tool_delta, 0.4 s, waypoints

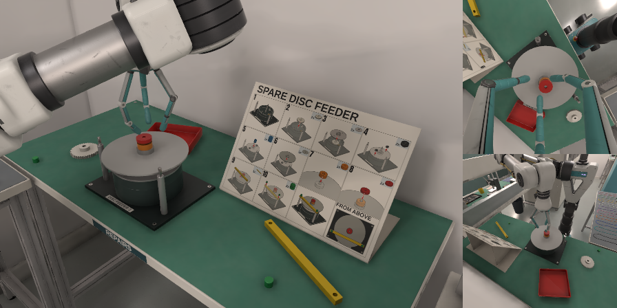R -196 428 856, 0 100 0, -97 1 24, 51, tips 0 -32 200, 28 16 199, -28 16 199. Base. Camera 627, 0 51 86, 100 0 0

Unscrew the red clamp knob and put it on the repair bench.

R490526538499500553499t500502500i499499500m501499500 B500500500
